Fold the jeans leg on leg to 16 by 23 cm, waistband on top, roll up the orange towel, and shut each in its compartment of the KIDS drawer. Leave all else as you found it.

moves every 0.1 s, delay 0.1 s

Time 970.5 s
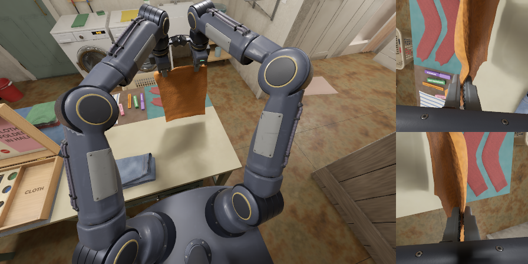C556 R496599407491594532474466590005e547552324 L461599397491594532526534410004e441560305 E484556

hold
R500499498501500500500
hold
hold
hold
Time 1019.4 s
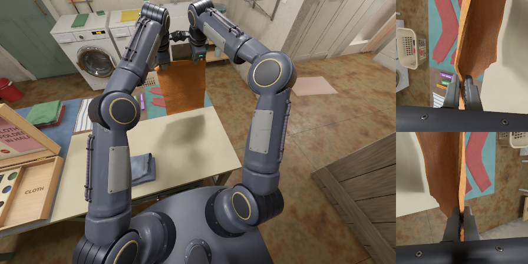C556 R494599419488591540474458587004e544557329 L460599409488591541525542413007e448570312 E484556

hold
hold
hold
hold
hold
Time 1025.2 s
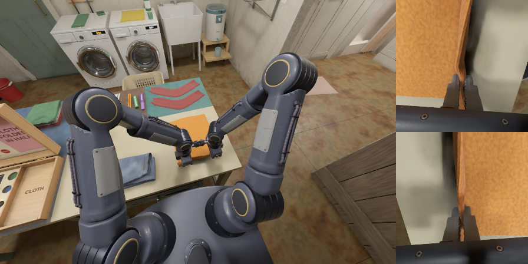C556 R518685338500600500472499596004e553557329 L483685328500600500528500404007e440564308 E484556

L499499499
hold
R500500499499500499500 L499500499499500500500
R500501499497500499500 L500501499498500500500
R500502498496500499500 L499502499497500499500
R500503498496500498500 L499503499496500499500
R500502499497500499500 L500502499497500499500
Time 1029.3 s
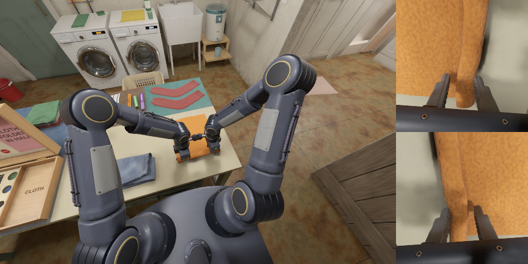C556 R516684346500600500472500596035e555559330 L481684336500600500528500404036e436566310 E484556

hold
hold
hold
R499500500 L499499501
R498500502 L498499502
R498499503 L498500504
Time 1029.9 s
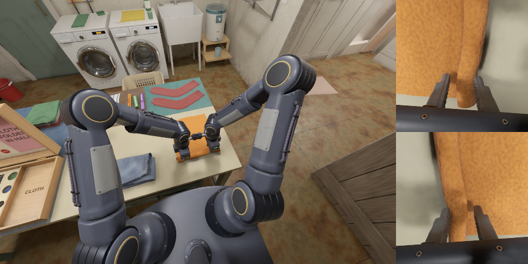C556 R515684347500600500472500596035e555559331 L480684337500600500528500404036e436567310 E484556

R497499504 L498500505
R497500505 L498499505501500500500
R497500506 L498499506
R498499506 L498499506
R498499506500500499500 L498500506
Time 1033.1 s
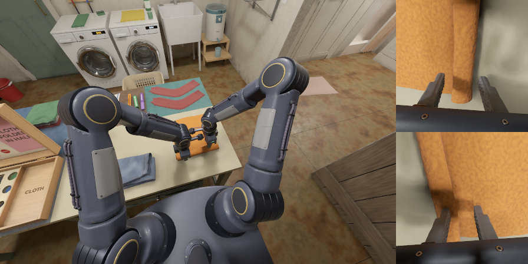C556 R513684355500600500472500596035e554562334 L480682337497599510528510404052e441562307 E484556

L500510498
L500509498
L500506499
L499503499
L499501499
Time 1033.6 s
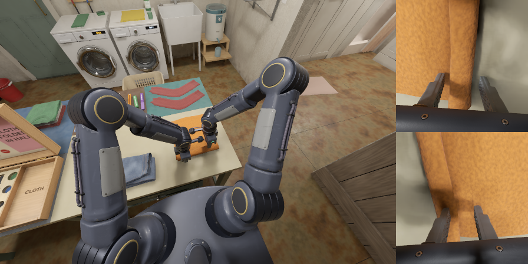C556 R513684355500600500472500596035e554562334 L480687337497599510528510404052e443564309 E484556

hold
hold
L500499499500500500469
hold
hold
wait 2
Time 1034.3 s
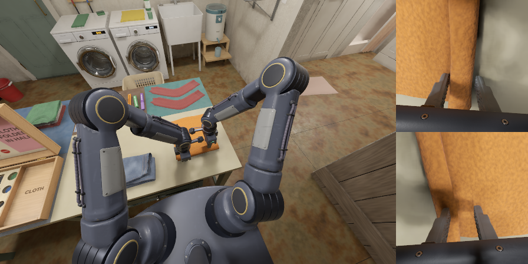C556 R513684355500600500472500596035e554562334 L480687337497599510528510404032e443564309 E484556

hold
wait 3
L500500498
L500500497
L500499496
L500499497
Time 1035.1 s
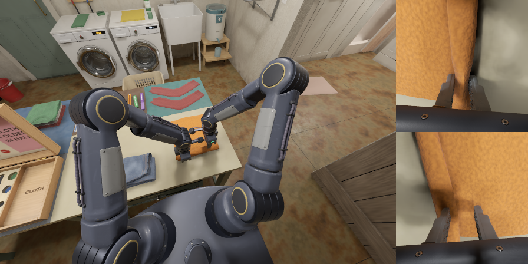C556 R513684355500600500472500596035e554562334 L480687337497599510528510404021e443564309 E484556

hold
L500500498
hold
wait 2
R500496499500500500517
R500493499500500501500
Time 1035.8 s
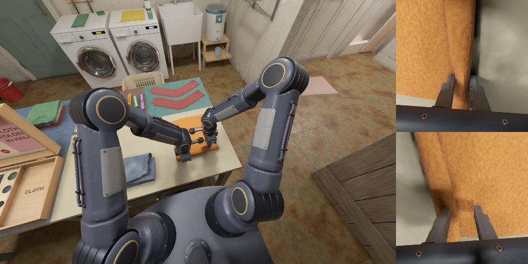C556 R513684355500600500472500596035e554562334 L481687336497599510528510404021e444564308 E484556

R501492497501500501500
R501493494502500501500
R502495492504500501500
R503497489505500501500
R503499488505500501500
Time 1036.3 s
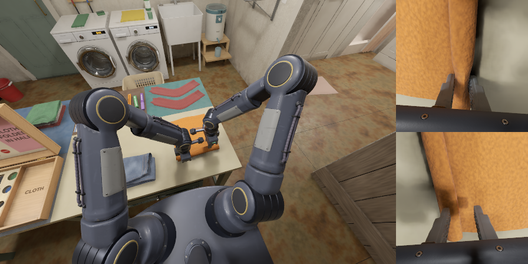C556 R514681353498600504472496596035e555559330 L481687336497599510528510404021e444564308 E484556

R502501488504500501500
R501501491503500501500
R501501493502500501500
R500500495
R500500497
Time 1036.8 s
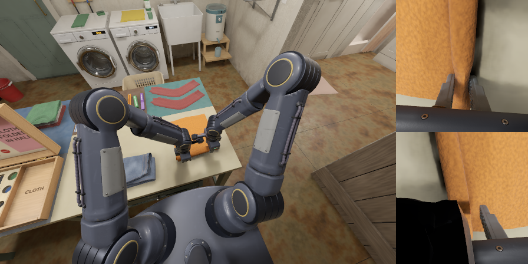C556 R515681348497599510472490596052e553555327 L481687336497599510528510404021e444564309 E484556

hold
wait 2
R500502499
R500505499
R500509499
R500511499
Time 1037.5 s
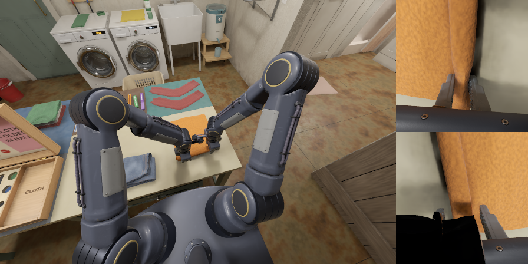C556 R515683348497599510472490596052e552556328 L481687336497599510528510404021e444564309 E484556

R500509499
R499506499501500499500
R499503499
R500501499
hold
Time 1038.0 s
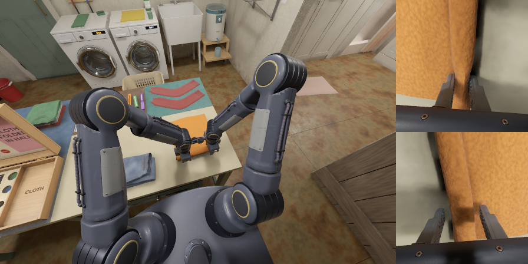C556 R515687348498599510472489595052e548558331 L481687336497599510528510404021e444564308 E484556

hold
R499499499500500500468
hold
hold
hold
hold
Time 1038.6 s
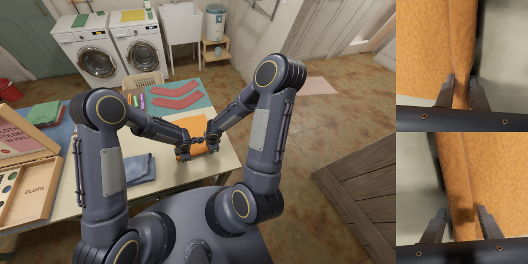C556 R515687348498599510472489596040e548558331 L481687336497599510528510404021e444564308 E484556

hold
hold
R500499498
R500499497
R501499496
R501499496500500501500
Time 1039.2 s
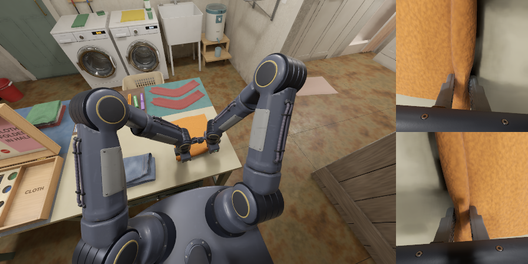C556 R515687348498599510472489595021e548558331 L481687336497599510528510404021e444564308 E484556

R500499496
hold
R500500498
R500500498
hold
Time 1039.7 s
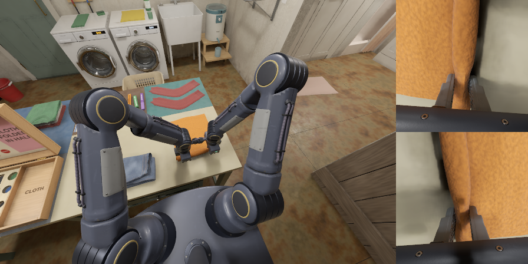C556 R515687347497599510472489596021e548557330 L481687336497599510528510404021e444564308 E484556

hold
hold
R500499499497500499500 L500499499497500499500
R500499499494500498500 L500499498494500498500
R500498499490500497500 L500498498491500497500
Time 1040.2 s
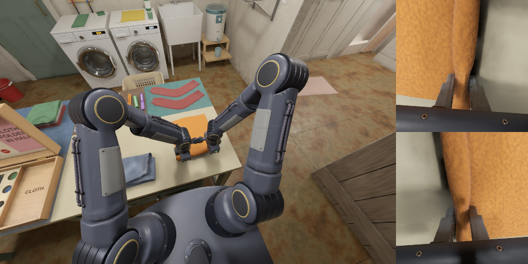C556 R515687347498600507472492596021e549558331 L481687336498600507528507404021e443565309 E484556

R500498498487500496500 L500498498488500496500
R500498497486500495500 L500498498486500496500
R500498497486500495500 L500498497486500496500
R500497497486500496500 L500497497486500495500
R500497497486500496500 L500496497486500495500
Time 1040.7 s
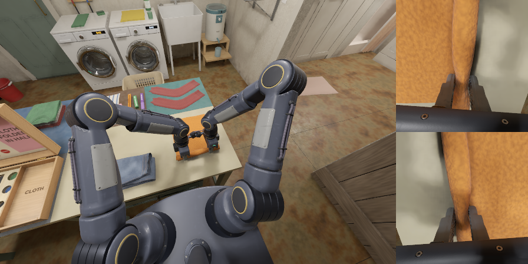C556 R516686346505598483473518595021e555565335 L481686335505599484527483405021e431573314 E484556

R500497498486500496500 L500497498486500496500
R500497498486500496500 L501497498486500496500
R501497498486500496500 L500498498486500496500
R500497497486500496500 L500498498486500496500
R500498497486500496500 L500498497486500496500
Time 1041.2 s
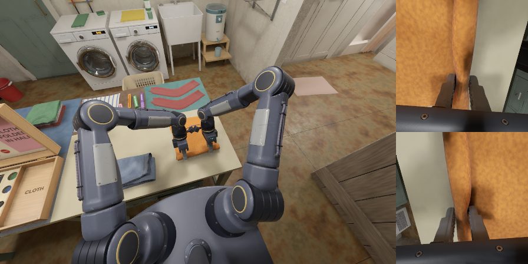C556 R516685345512590458475543586021e555573342 L481685335512590459525457413021e426584318 E484556

R500498498486500496500 L500497497486500496500
R500497498487500496500 L500497498486500496500
R500497498487500495500 L500498498486500496500
R500498498486500495500 L500498498486500496500
R500498498486500496500 L500498498487500496500
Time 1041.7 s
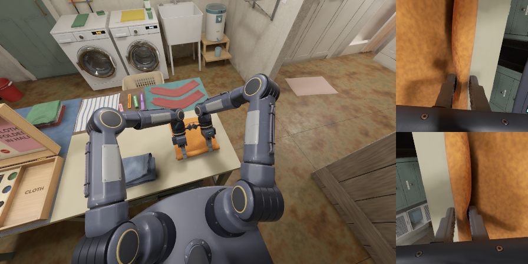C556 R516684344519575437479566572021e551583347 L481684334519575437521434428021e425596322 E484556

R501498498489500497500 L500498498489500497500
R501498498493500498500 L500499498493500498500
R500499498496500499500 L500499498496500499500
hold
hold
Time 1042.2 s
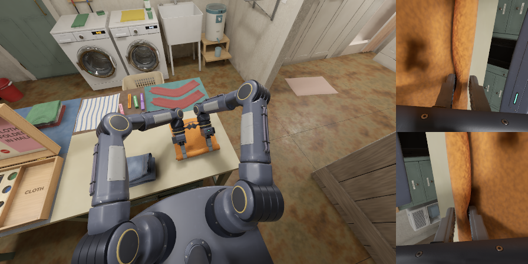C556 R516683344521564426482577561021e548591351 L481683333521564426518423439021e427604324 E484556

hold
R500499499501500499497 L500500499501500500497
R500499499500500499508 L500500499500500500496
R500499499500500500500 L499499499500500500508
hold
R500499499500500500497 L500499499500500500497
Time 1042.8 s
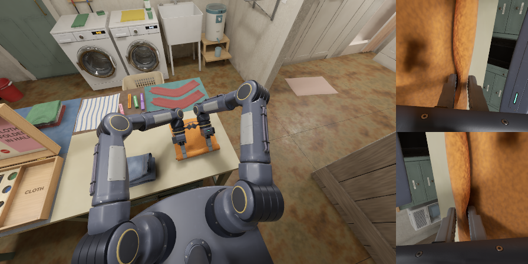C556 R516683344522564426482577561018e547592351 L481683333521564426518423438017e427604324 E484556

hold
hold
R499500499501500500497
hold
R500499499500500500497 L499500499501500500497
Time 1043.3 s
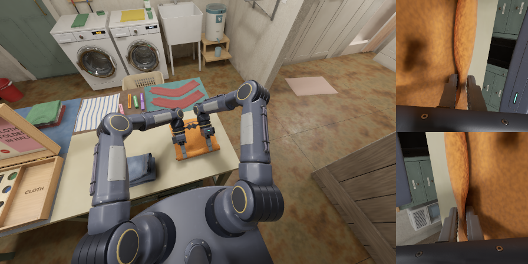C556 R516683344522564426482577561012e547592351 L481683333521564426518423439014e427604324 E484556

hold
L500499499500500500497
hold
hold
hold
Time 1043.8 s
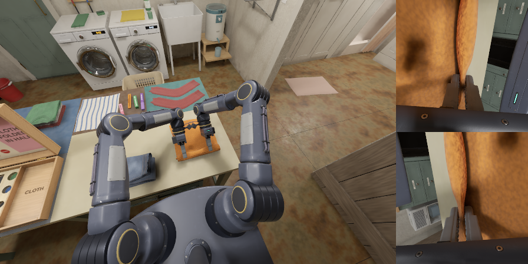C556 R516683344522564426482577561009e547592351 L481683334521564426518423438008e427604324 E484556

L499500499
R500500500
R499501500 L499501500
R499501500
R500501500501500500500 L500501500
R500501501 L500501500
L499501500
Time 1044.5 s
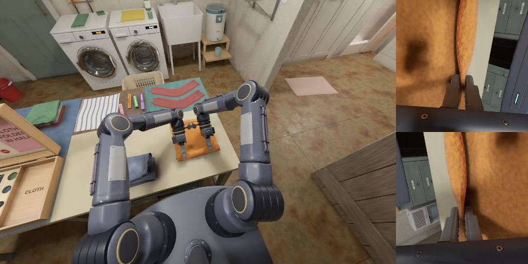C556 R516684344522564427482577562009e547592351 L481684334521564426518423438008e427605324 E484556

R499500500 L499501500
R499500500 L499501500
hold
R500500499
hold
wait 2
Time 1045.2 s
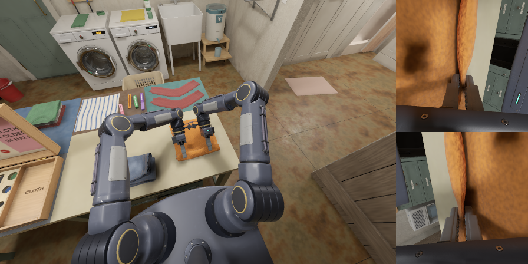C556 R516684345522564427482577562009e547593351 L481684335521564426518423438008e428606325 E484556

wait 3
R500499498499500500500 L500499498
R500499497498500499500 L500499497498500499500
R501499496496500499500 L501499496496500498500
R501498495495500499500 L501498496495500498500
R501498495496500499500 L501498496496499499500
R500498496497500499500 L501499496497499499500
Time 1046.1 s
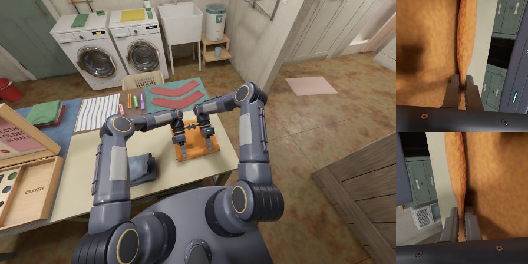C556 R516684344522560423483580558009e546595352 L481684334523560423516420442008e428608325 E484556

R500499497 L500499497
hold
hold
hold
R500499499501500500500 L499499499501501501500
R499498500503500501500 L499498499503501501500
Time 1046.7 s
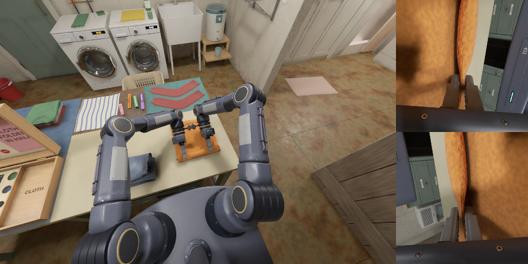C556 R516684343523558422484582555009e546595352 L482684333524558422516418444008e428609325 E484556

R499496500506500502500 L500496499505500502500
R499495500507500502500 L499495499507500502500
R500496499506500502500 L499496500506501502500
R500497500505500501500 L500498500504501502500
L500499500502500501500
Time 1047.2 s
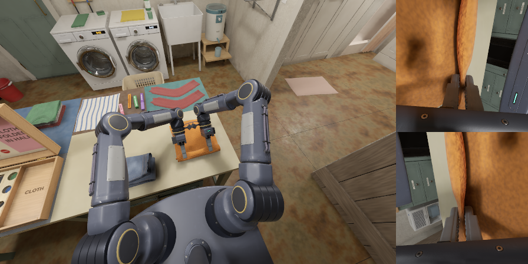C556 R516682343521565427482576563009e548590350 L481682333521565427518424437008e427603324 E484556

hold
hold
hold
R499500499500500501518 L500499499501500500519
hold
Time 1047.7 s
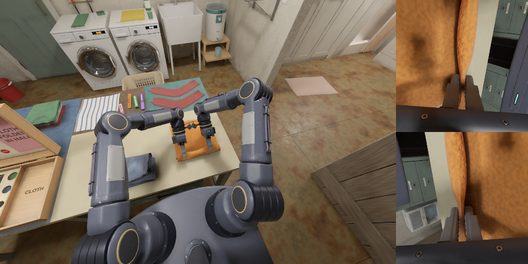C556 R516682344521567429481574564009e548589350 L481682333520567428519425436008e427602324 E484556

R500499499500500500500 L499499499500500500500
hold
hold
hold
hold
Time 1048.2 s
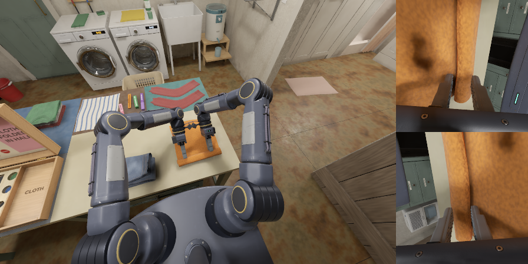C556 R516682344521567428481574564027e548589350 L481682333520567428519426436027e427602324 E484556

hold
R499500499502500500500 L500500499502500500500
R499500500504500501500 L500500500504500501500
R499500501507500502500 L499500501507500502500
R499501503510500503500 L499501503510500503500
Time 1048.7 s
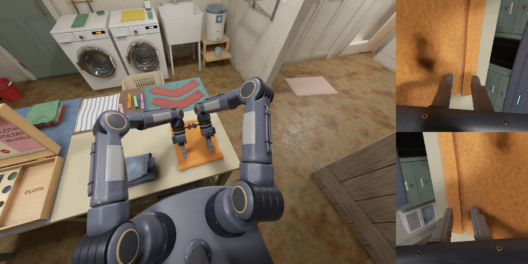C556 R516682344520569430481573566027e549588349 L481682333520569430519427434027e427601323 E484556

R498501504511500504500 L498501503512500503500
R498501504512500504500 L498501504512499503500e495485495
R498501504512500503500 L498501505512499503500e496486495
R498501505512500503500 L498501505512500503500e499485495
R498501505512500504500 L498501504512500504500e501485495
